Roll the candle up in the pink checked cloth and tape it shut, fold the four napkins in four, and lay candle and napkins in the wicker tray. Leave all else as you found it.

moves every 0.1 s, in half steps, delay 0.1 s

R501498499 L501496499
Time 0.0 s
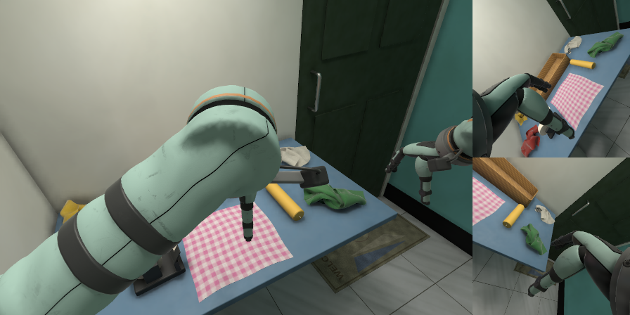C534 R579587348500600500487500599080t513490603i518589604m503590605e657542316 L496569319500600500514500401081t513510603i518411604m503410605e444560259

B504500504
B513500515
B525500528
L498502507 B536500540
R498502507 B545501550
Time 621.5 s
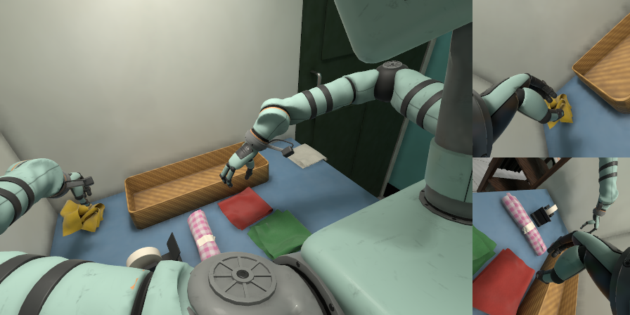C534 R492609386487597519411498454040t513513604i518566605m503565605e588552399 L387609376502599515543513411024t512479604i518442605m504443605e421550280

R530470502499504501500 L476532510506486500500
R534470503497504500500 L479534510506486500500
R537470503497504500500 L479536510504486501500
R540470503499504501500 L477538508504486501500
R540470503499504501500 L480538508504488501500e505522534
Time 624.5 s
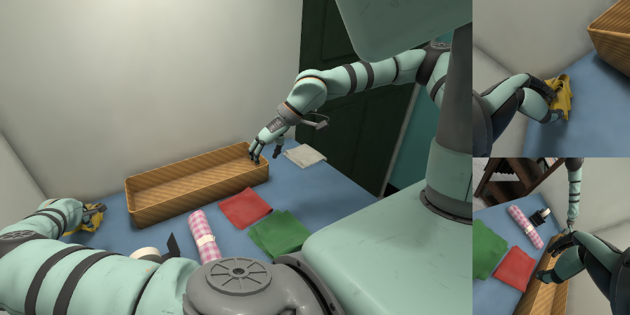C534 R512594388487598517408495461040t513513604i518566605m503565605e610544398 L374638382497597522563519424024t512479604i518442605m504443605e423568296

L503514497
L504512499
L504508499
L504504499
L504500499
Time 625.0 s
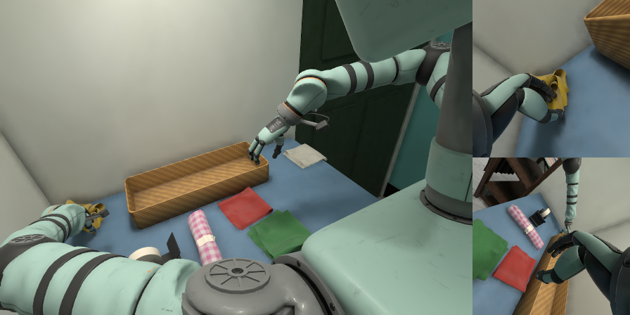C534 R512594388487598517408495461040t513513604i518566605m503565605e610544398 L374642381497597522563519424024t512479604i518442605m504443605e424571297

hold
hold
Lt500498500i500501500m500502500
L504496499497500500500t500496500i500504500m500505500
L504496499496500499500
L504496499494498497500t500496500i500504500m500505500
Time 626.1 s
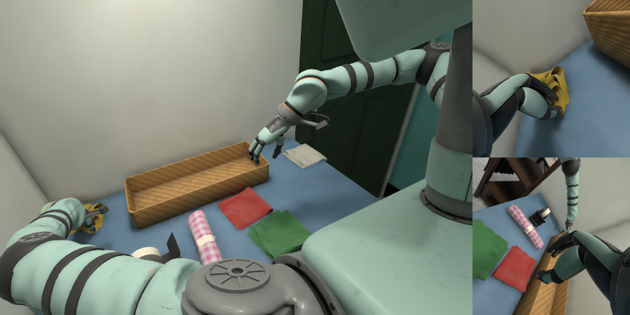C534 R512594388487598517408495461040t513513604i518566605m503565605e610544398 L374643382501599515564511424008t513472604i518450605m504453605e425573300

L504496496494500497500t500496500i500504500m500505500
L504496496497500497500i500505500m500505500
L504496496497500497500t500496500i500505500m500505500
Lt500496500i500505500m500505500
Lt500496500i500505499
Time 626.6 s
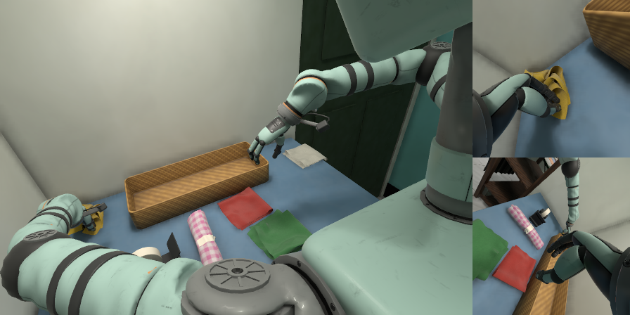C534 R512594388487598517408495461040t513513604i518566605m503565605e610544398 L374643381505599511564505423000t513467604i518456606m504460605e425574301

Lt500496500i500505498
Lt500494500
hold
Lt500492499i499502500
Lt501489496i498504499m500503498
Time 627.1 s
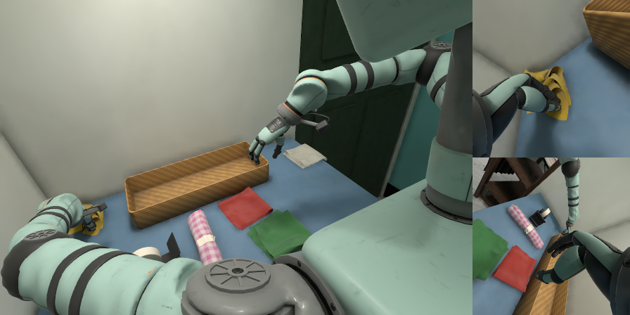C534 R512594388487598517408495461040t513513604i518566605m503565605e610544398 L374643381505599511564505423000t513466606i519458605m504462606e425574301

Lt502481493i498511496m500506497
Lt502475489i498516492m501508495
hold
Li497515493m502505497
hold
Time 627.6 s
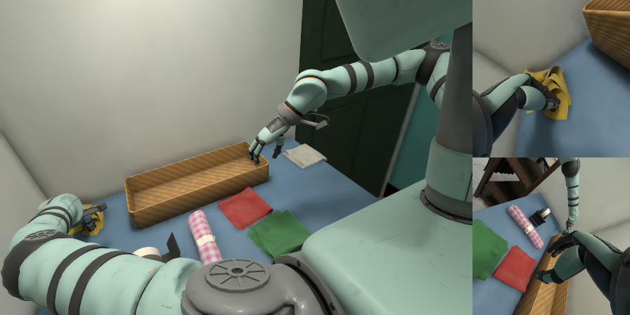C534 R512594388487598517408495461040t513513604i518566605m503565605e610544398 L374643381505599511564505423000t511460604i518458605m503463605e426574301

Lt504480491
hold
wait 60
L506492497501500501500
L507486496503500503500
L504484496504500504500
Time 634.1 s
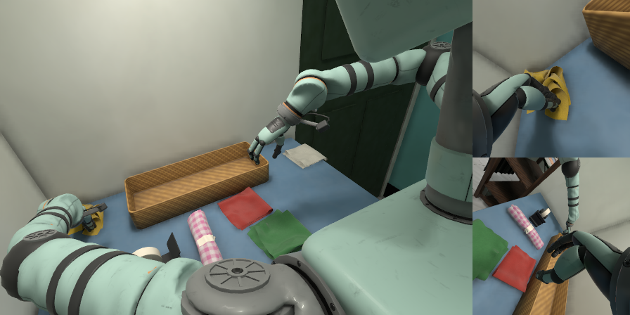C534 R512594388487598517408495461040t513513604i518566605m503565605e610544398 L374643381504599511564506423000t511459604i519459605m503463605e425573301

L504484496
L506488497501500501500
hold
Lt501502500i499500500m501498500
Lt501504500i500499500m501495500
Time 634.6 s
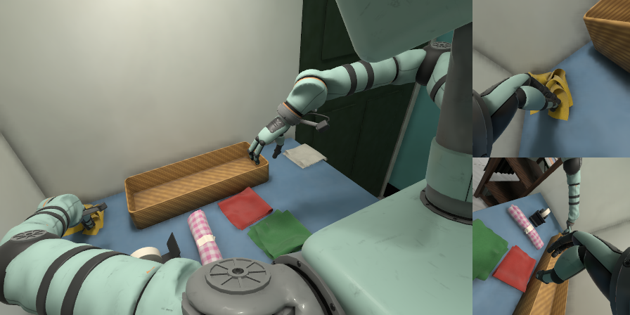C534 R512594388487598517408495461040t513513604i518566605m503565605e610544398 L374641381502599513564509424000t511459604i519459605m503463605e424571299

Li500499500
Lt500502500m500496501
Lt499500499i500501500m500498501
hold
hold
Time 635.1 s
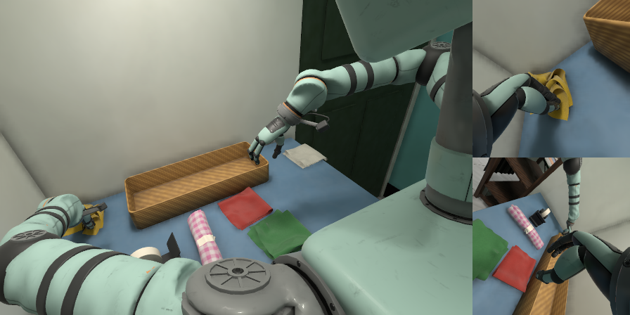C534 R512594388487598517408495461040t513513604i518566605m503565605e610544398 L374641381502599513564509424000t512464604i519458605m503459605e424571299

Lt500502500i501497501m499496501
Lt499511501i501489502m499488502
L504494499501498501500t499518501i501484501m499484502
L506494497t500517500i500484500m500484500
L506494497500498503500t501511499i499488499
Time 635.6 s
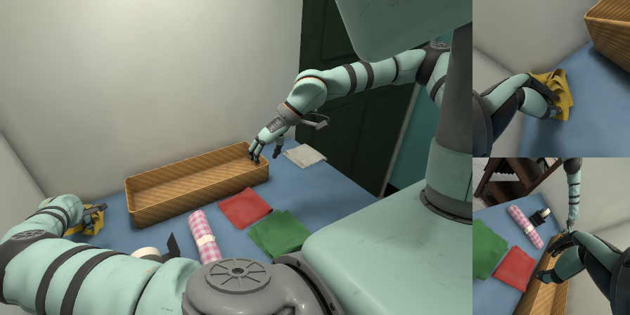C534 R512594388487598517408495461040t513513604i518566605m503565605e610544398 L374641381502599514564509424015t511475605i520447608m502447607e424571299

L506494497501498504500i499494498m501495499
Lt501501500
L506496497501498501500i499500499
L506496497i499501500
L507494499501498501500
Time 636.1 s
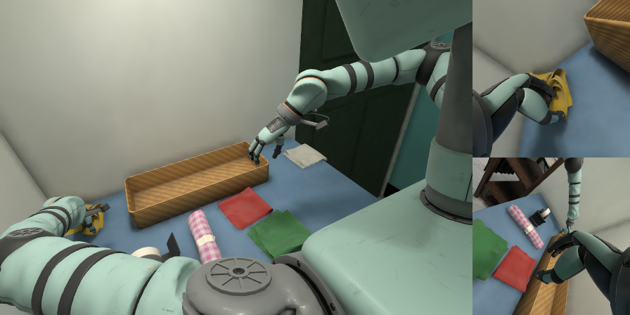C534 R512594388487598517408495461040t513513604i518566605m503565605e610544398 L375641380499599515565511425030t512482604i518439605m503440605e424569298

hold
L506496497500498503500
hold
hold
hold
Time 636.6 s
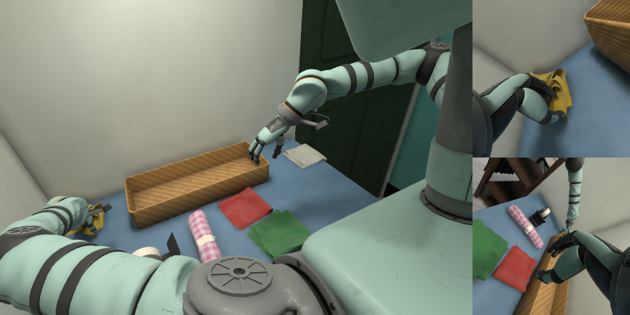C534 R512594388487598517408495461040t513513604i518566605m503565605e610544398 L375641380498599515566513426029t512482604i518440606m503440605e424568298

hold
L504498499
L504502499
L503504497
L503504497
L504504499
L504502499
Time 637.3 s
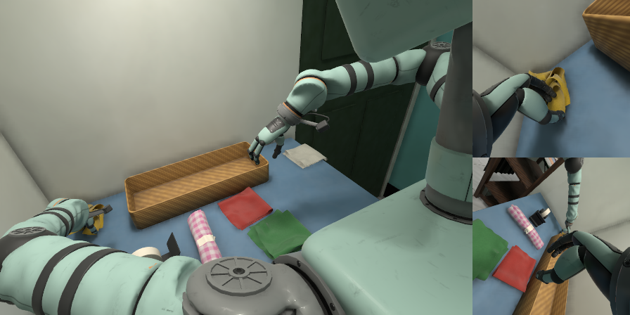C534 R512594388487598517408495461040t513513604i518566605m503565605e610544398 L375642380498599515566512426029t512482604i518440606m503440605e424569298

L506500497
L506500497
hold
hold
Lt501496501i500506500m500506500
L503500497501500501500e503498509
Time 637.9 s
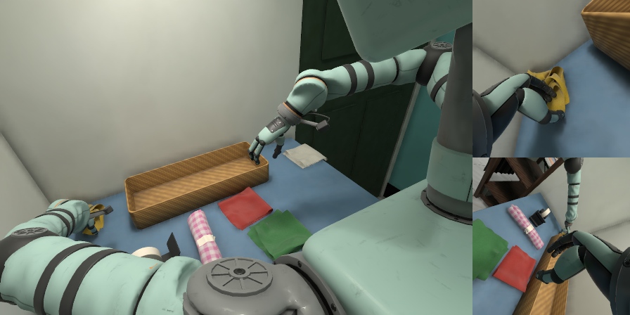C534 R512594388487598517408495461040t513513604i518566605m503565605e610544398 L375643380498599515566513426028t512481604i518440606m503440605e424569299

L503500497503500503500
L504500499503500503500t500496499i500504499m500502499
L504500499503500503500t501489497i500508498m500504499
L504500499504500504500t501485495i499511497m500506498
L503498497t501489497i500507498m500504499
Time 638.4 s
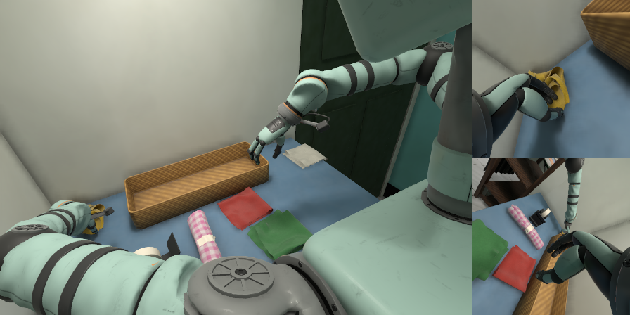C534 R512594388487598517408495461040t513513604i518566605m503565605e610544398 L375643380496599517566515426015t513474604i518448605m503446605e424568299

L504494496503500503500t500497499i500503499
Lt499510503i501491502m500496501
Li500491502
Lm500496501
hold
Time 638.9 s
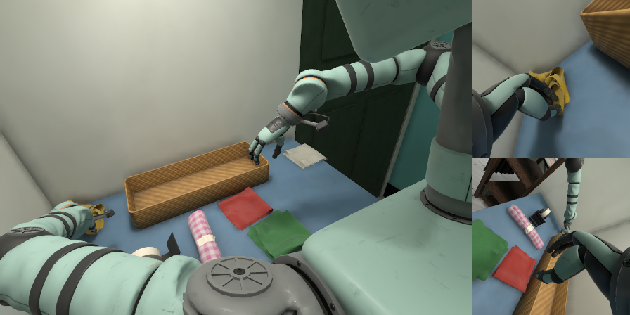C534 R512594388487598517408495461040t513513604i518566605m503565605e610544398 L375643380494598519566518427011t513472603i518449605m503448605e424568298

Lt500503501
L503496497
L504488496500502500500t500503501
L507480496
L509468497501504501500t500501500
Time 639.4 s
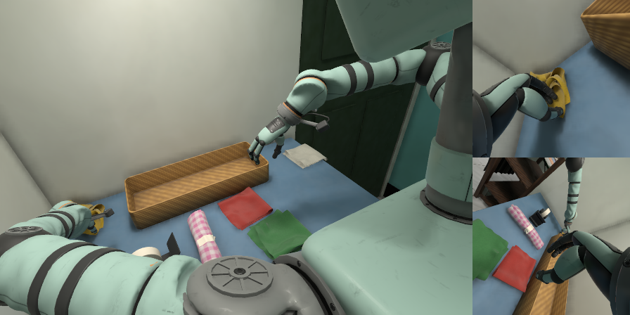C534 R512594388487598517408495461040t513513604i518566605m503565605e610544398 L375642380495598519565518426017t513476605i518446605m503446605e423567297

L509460497501506501500
L509464497503506500500t500499500
L507474496503504500500
L506484497
hold
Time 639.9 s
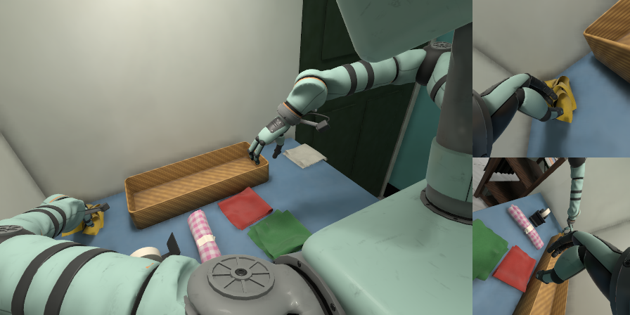C534 R512594388487598517408495461040t513513604i518566605m503565605e610544398 L376635380495598521562519424017t513476605i518446605m503446605e422563294

hold
L504496501500502500500t500503500i500497500m500497500
L503496506501502501500t500509500i500492500m500492500
L503496509503504503500t500509500i500491500m500491500
L501496513504504501500
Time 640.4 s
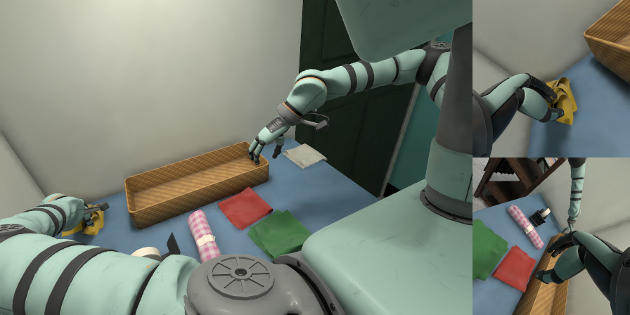C534 R512594388487598517408495461040t513513604i518566605m503565605e610544398 L376634381495598521561520423026t513480605i518441605m503441605e422563294

L501496516503504500500
L503498514503504500500
L503498511503504500500
L503496506
L503494500501502501500
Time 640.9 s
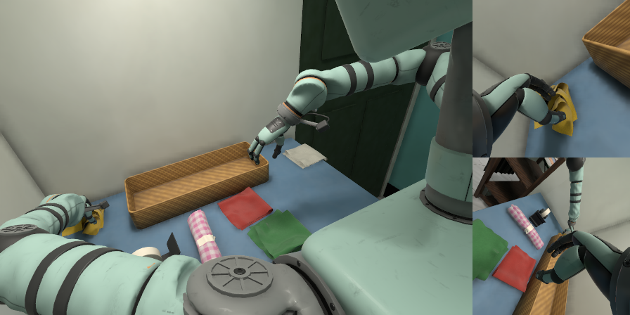C534 R512594388487598517408495461040t513513604i518566605m503565605e610544398 L375635385496597524558522421035t513484605i518436605m503436605e423566297

hold
L504496499
hold
hold
L504500499
L504504499
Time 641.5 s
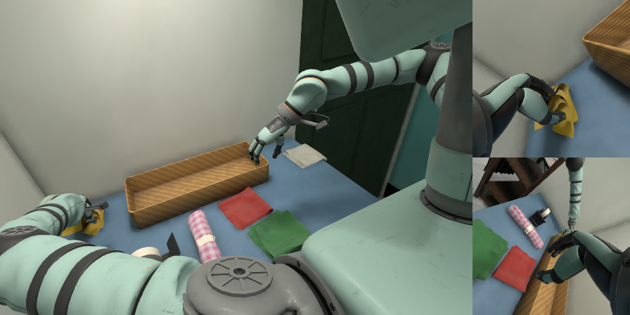C534 R512594388487598517408495461040t513513604i518566605m503565605e610544398 L375635385495597524557523421035t513484605i518436605m503436605e423567297

L504510499
L504514499
L504516499
L506514497
L506510497
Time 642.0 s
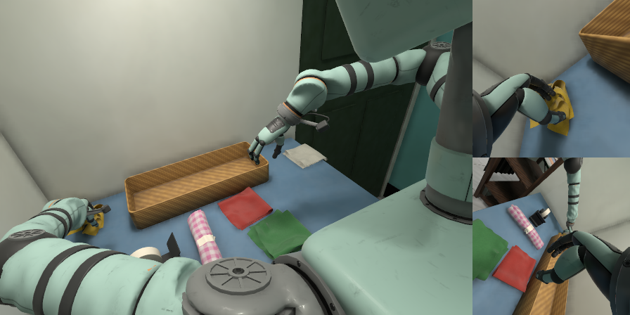C534 R512594388487598517408495461040t513513604i518566605m503565605e610544398 L375639385495597524557522421035t513484605i518436605m503436605e424570298

L504508499
hold
hold
hold
Lt500494500i500505500m500505500
hold
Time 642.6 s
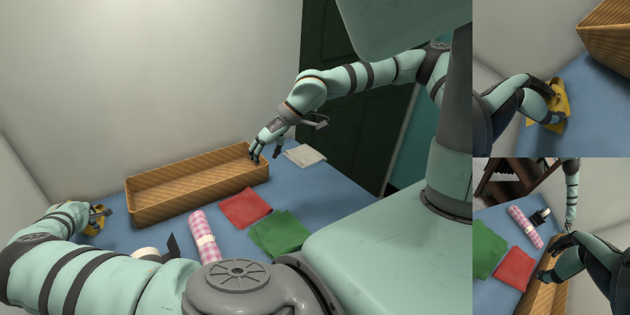C534 R512594388487598517408495461040t513513604i518566605m503565605e610544398 L375642385495597524557523421035t513484605i518436605m503436605e424572299

L503496500499500499500t500494500
L501496501t500495500i500505500m500505500
L501496501497500500500t500495500i500505500m500505500
L503498500i500505500
L503496500499500499500t500495500i500505500m500505500
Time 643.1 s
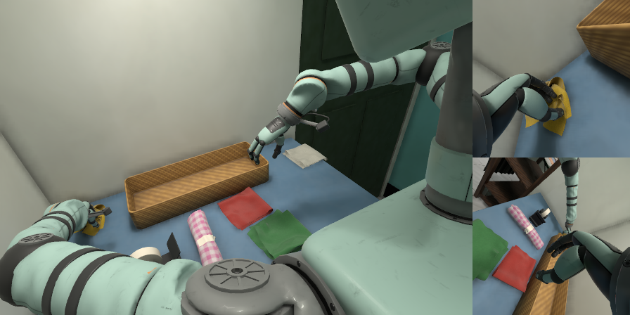C534 R512594388487598517408495461040t513513604i518566605m503565605e610544398 L375642386496597523557521421020t513477605i518443605m503444605e425574300

L501496501t500495500i500505500m500505500
L501496501499500499500t500495500i500505500m500505500
L501496501t500495500i500505500m500505500
L501496501497500500500t500495500i500505500m500505500
L503496500t500495500i500505500m500505500
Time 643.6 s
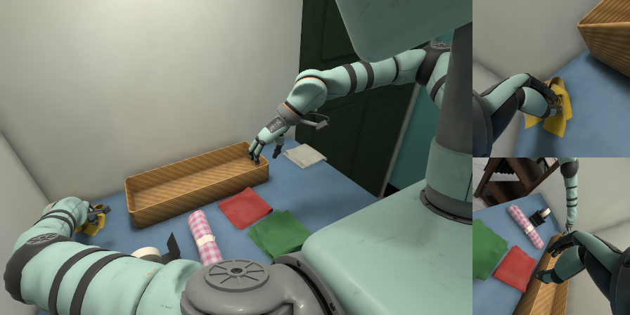C534 R512594388487598517408495461040t513513604i518566605m503565605e610544398 L374642386498598522557519420007t513470605i518451605m503451605e426576301

L503496500t500494500i500506500m500505500
L503496500t500494500i500506500m500505500
Lt500493499i500507498m500505500
Li500508498m500505500
Lt500490497m500503499
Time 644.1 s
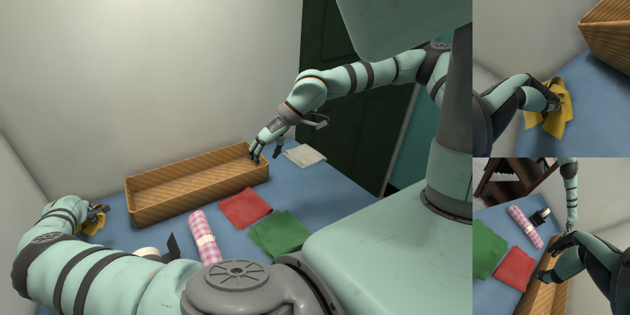C534 R512594388487598517408495461040t513513604i518566605m503565605e610544398 L374642387498598520557518420000t513466606i518455606m503458606e426577302

Lt502482494i498512495m500504497
Lt503476491i498514494m501506496
Lt503475490i498515493m501507496
Li499516493
hold
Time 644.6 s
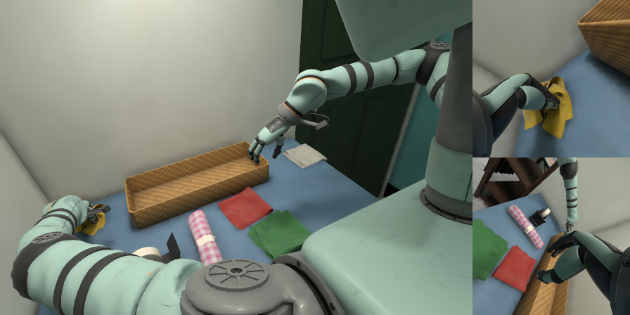C534 R512594388487598517408495461040t513513604i518566605m503565605e610544398 L374642387498598520557518420000t511462605i517458605m504460605e426577302

hold
hold
L506490497499500499500
L506484497
L506478494
L507474493
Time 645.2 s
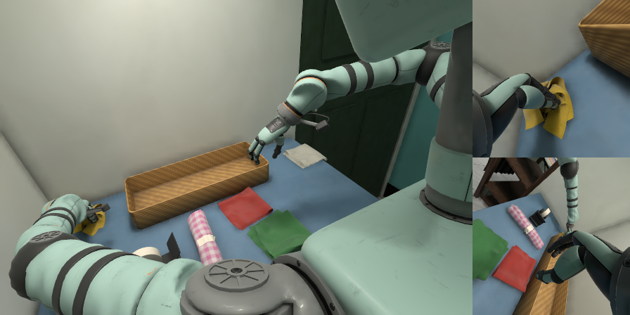C534 R512594388487598517408495461040t513513604i518566605m503565605e610544398 L374641387498598520557517420000t511461605i518459605m503460605e426576302

L507472493499500499500
L507472493
L509472494499502499500t502500500i500499500m500499500
L509472494t502502500
L507472493497500500500
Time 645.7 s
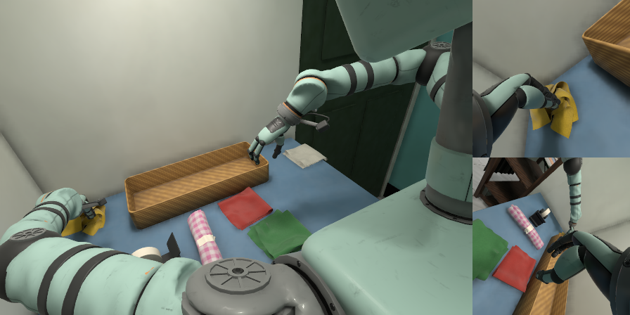C534 R512594388487598517408495461040t513513604i518566605m503565605e610544398 L375635386500598519557516419000t511461605i518458605m503459605e424570299

L507474493e499480501
L506478494499502499500t501497498i499503499e500488503
L507482496
Li500503500m500501500
Lt501496498i500503499m500501499
